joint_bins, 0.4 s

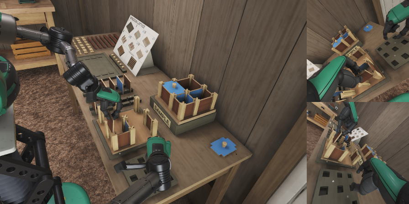R joints 30 75 -54 99 134 -35 -81, 442 -254 112, 18 30 -94, 46 82 35, 19, tips 15 23 125, 15 71 125, 6 43 74, -10 41 66, -21 39 59. L joints 67 19 -87 116 33 -97 89, 367 -55 164, -6 2 -100, -100 3 6, 1, tips 14 -38 124, 23 -55 125, 6 -54 125, -10 -43 56, -22 -42 51. Torso joints 362. Base. Camera 190 -638 703, 42 67 -61, 87 -48 6

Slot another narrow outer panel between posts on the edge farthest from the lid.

128 128 128 128 128 128 128 51 128 128 128 128 128 128 128 128 128 128 128 128 128 128 128 127 128 124 131 120 127 132 0 127 128 128 128 128 128 128 128 128 128 128 128 128 128 128 128 128 128 128
